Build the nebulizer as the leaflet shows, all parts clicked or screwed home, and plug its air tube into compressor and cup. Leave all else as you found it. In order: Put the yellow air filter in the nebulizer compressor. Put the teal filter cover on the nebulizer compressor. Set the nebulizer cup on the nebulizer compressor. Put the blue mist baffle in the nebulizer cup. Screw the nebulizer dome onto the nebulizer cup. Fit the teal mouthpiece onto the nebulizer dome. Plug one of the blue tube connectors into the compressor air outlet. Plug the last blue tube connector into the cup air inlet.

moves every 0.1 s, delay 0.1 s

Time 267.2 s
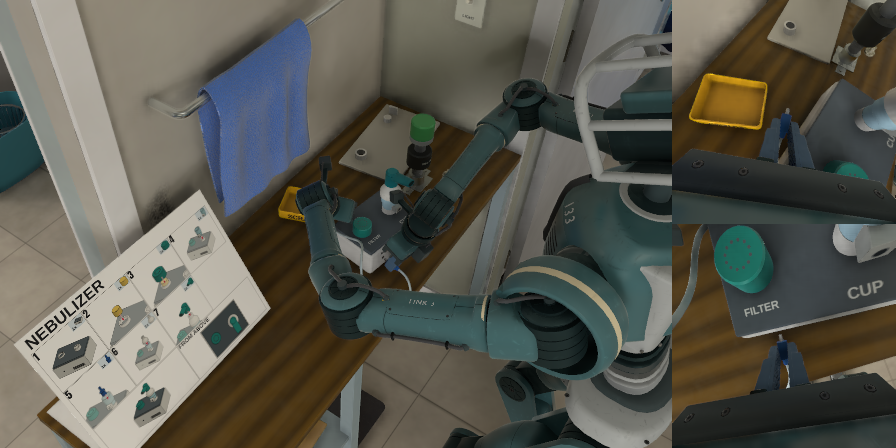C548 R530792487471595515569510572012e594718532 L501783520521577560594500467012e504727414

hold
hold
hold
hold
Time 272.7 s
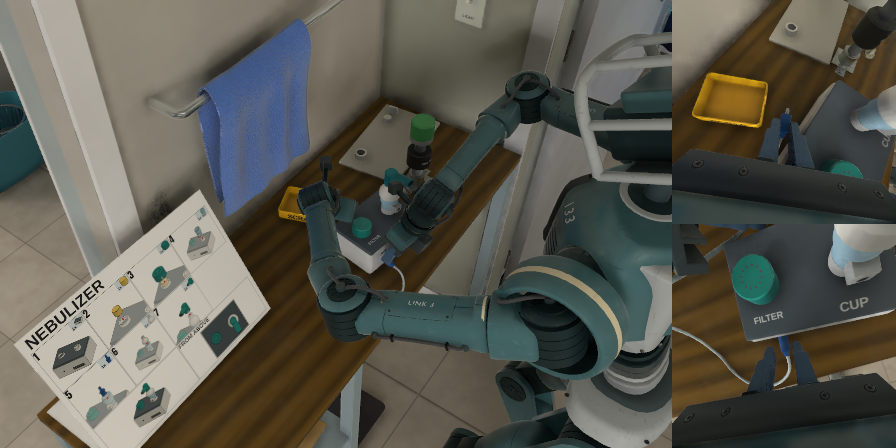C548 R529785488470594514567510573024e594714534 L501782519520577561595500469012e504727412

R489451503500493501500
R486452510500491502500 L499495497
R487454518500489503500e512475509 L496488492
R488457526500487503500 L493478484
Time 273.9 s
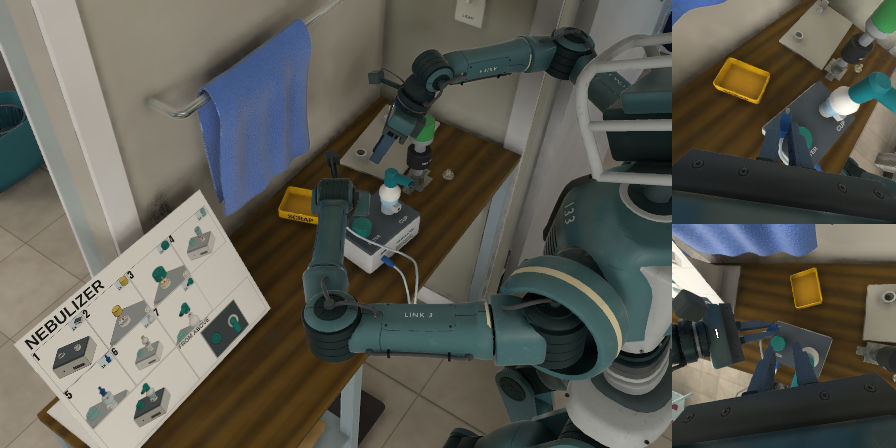C548 R519740516457590491517518597024e613698547 L506766504509579561600495492012e498715396

R499502511498482504500 L526502493498483496500
R500504511497482503500 L526502493498483495500
R501504511497483503500 L527502493498483495500
R502505510498483503500 L526501493498483495500
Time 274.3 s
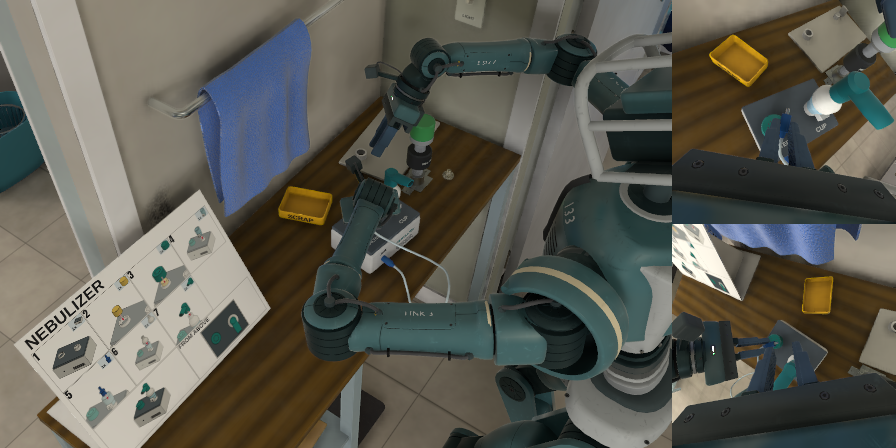C548 R518741521457587476490522597024e615703549 L518767501499580559598489517012e498715397

R502506510498482503500 L527501493498483495500
R501507509497482503500 L526502494499483495500
R502509508496483502500 L526502494499483495500
R502514509497483502500 L524504498500483495500
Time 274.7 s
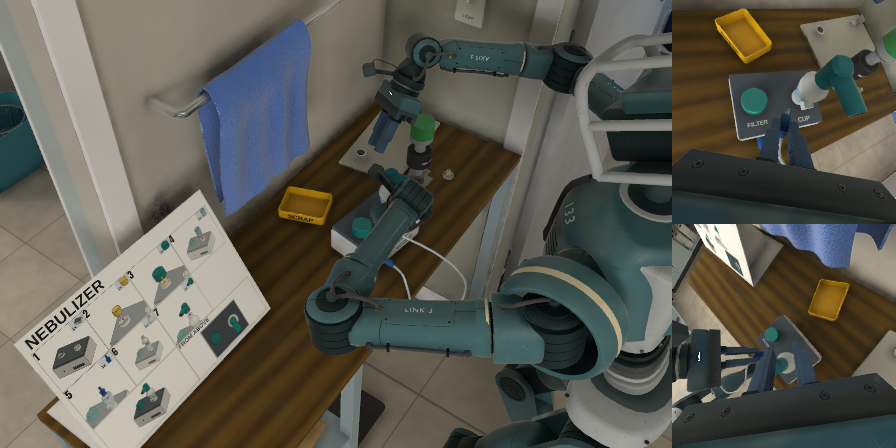C548 R519744525462584461464525590024e615708548 L529767498490582556589483542012e499718401

R503521512497482502500 L522507503500483495500e507509523
R504531512497483501500 L519511509500484495500
R505537509497485501500 L515512513500485496500
R504532506497488501500 L511511511500488497500
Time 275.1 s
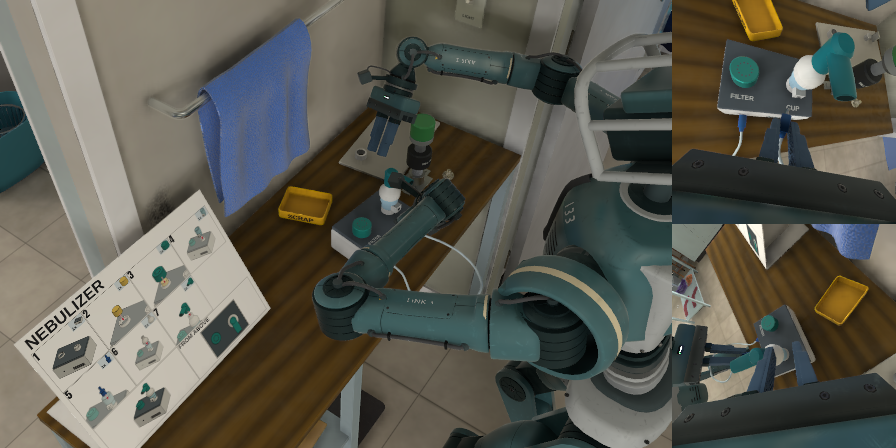C548 R521753530472580447442529576024e610714545 L539770499482583553575477562012e502722411

R503522504498491501500 L507507508501492498500
R502512502 L504504504501496499500
R501504500501498500500
R500500500
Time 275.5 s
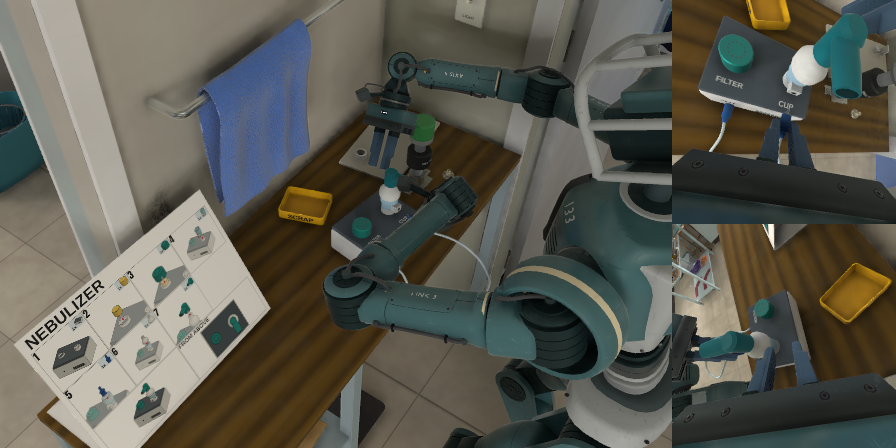C548 R522764531479578441432531566024e605719542 L542773503478583551565474572012e506727418

R499499500500500500500
hold
R500500500
R500505498 L499500502
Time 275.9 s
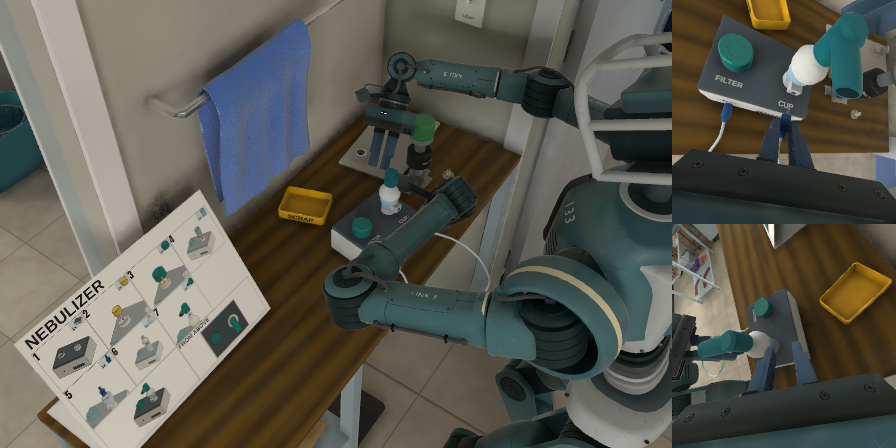C548 R522764532479578441431531566024e605718542 L542773503478583551565474571012e506727418

R498513495 L498501505500499499500
R497519491500499499500 L497502508
R497522489 L496502508
R497521489 L495501506500499500500
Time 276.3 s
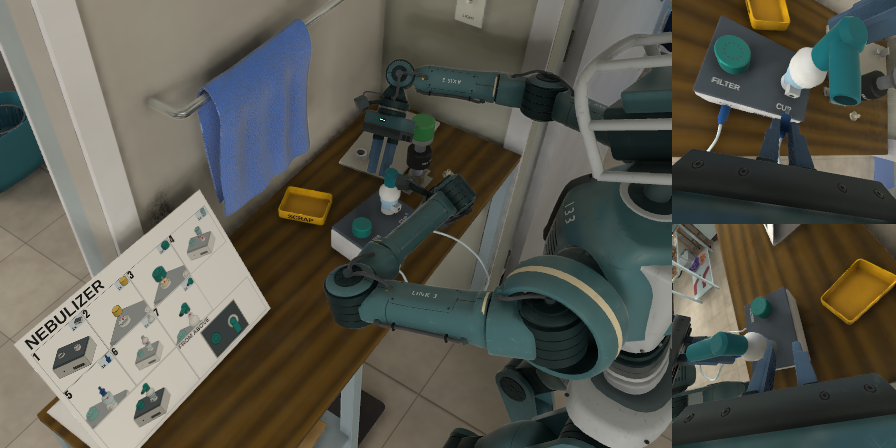C548 R521768529480578441431531565024e604721540 L542774505478584550564473572012e506727419

R497516490 L495501506
R498510492 L497500504
L498500502
hold
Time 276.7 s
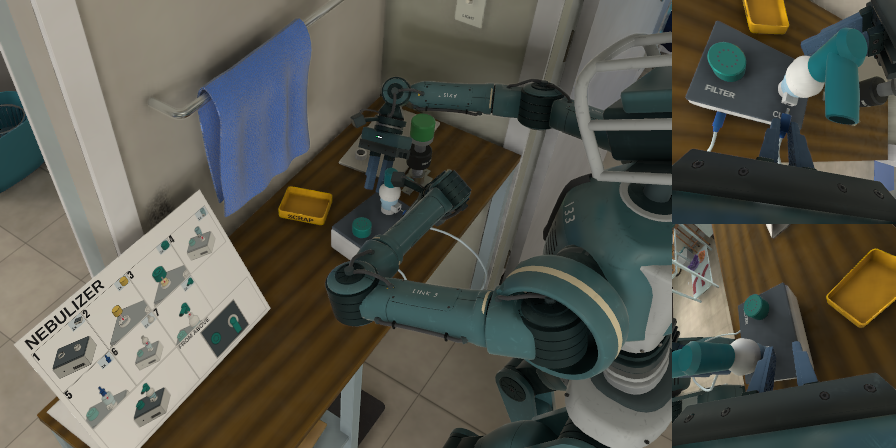C548 R520775525481578441431532565024e603724539 L540774508478584550563473573012e507727420

L500500500
hold
L499500500
R501500499 L498500502
R502500498 L497500503
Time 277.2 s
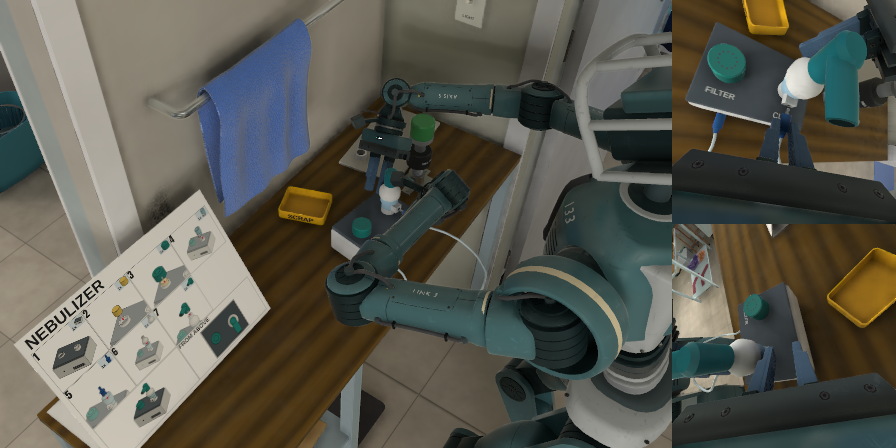C548 R520775525481578441431532565024e604724539 L539774508478584550563473573012e507727420

L497499504500500499500
L496499504
R501500499 L495499504
R501501499 L494500505501499501500
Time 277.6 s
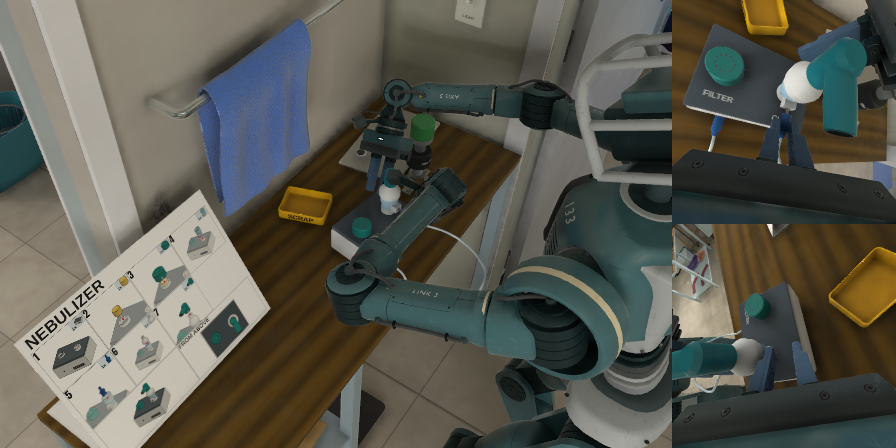C548 R521775524480579441431531565024e604724539 L539774509479584550563473573012e507727420

R502501498 L493500506
L492500506501499502500
R503501497 L491500507502499502500
L491500507
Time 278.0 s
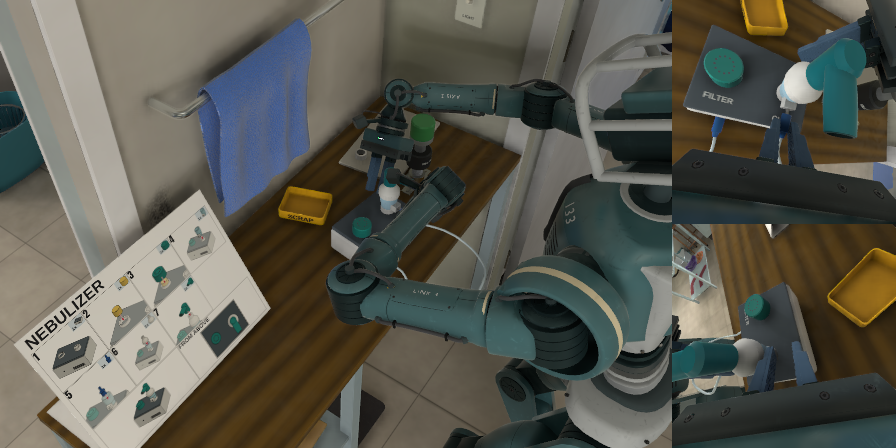C548 R521775524479579442431530566023e605725540 L538774509479584549563473573012e507727421

R503501496499498499500 L491500507
L492500506
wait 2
R504501496 L492500506
R505502495 L491500507502499503500
